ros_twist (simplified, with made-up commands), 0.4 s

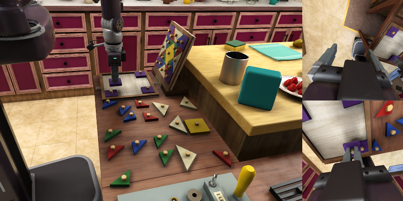R 351 -35 72, 0 -1 -100, -24 -97 1, 12. L 450 283 195, 1 0 -100, 0 -100 0, 94. Base. Camera 132 -820 502, 37 74 -55, 91 -42 5

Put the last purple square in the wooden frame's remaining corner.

right_twist: {linear: {x: 0.007, y: 0.216, z: -0.012}, angular: {x: 0.00, y: -0.01, z: 0.01}}
right_gripper: {position: 0.000}
left_twist: {linear: {x: 0.000, y: 0.001, z: 0.000}, angular: {x: 0.00, y: 0.00, z: 0.00}}
left_gripper: {position: 0.094}
cmd_vel: {linear: {x: 0.000, y: 0.000}, angular: {z: 0.000}}
